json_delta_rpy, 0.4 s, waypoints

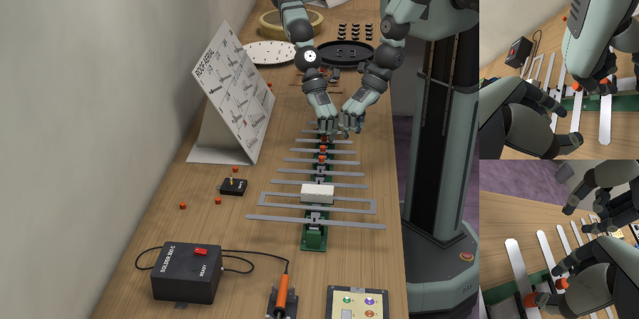R 498 88 884, 1 0 -100, 26 97 1, 14, tips 12 21 105, 13 58 105, 6 37 62, -8 34 55. L 488 166 922, 0 0 -100, -100 0 0, 14, tips 13 -21 104, 13 -58 105, 5 -37 62, -8 -34 56. Base. Camera 1447 1110 1638, -47 -72 -51, -82 57 -5

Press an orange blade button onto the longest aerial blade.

{"right": {"position": {"x": -1.0, "y": -2.7, "z": -17.1}, "rotation": {"roll": -0.1, "pitch": 0.2, "yaw": 0.0}, "grip": 0.16, "thumb": {"thumb_x": 0.5, "thumb_y": 0.6, "thumb_z": -0.4}, "index": {"index_x": 0.0, "index_y": -0.4, "index_z": -0.1}, "middle": {"middle_x": -0.1, "middle_y": 0.2, "middle_z": 0.0}, "ring": {"ring_x": 0.0, "ring_y": 0.1, "ring_z": -0.5}}, "left": {"position": {"x": 0.9, "y": 0.2, "z": -0.6}, "rotation": {"roll": 0.0, "pitch": 0.1, "yaw": 0.0}, "thumb": {"thumb_x": 0.4, "thumb_y": 0.2, "thumb_z": 0.4}, "index": {"index_x": -0.1, "index_y": 0.1, "index_z": -0.1}, "middle": {"middle_x": 0.2, "middle_y": 0.5, "middle_z": -0.4}, "ring": {"ring_x": 0.0, "ring_y": 0.1, "ring_z": -0.6}}, "base": {"forward": 0.1, "left": 0.1, "turn_left": 0.0}}
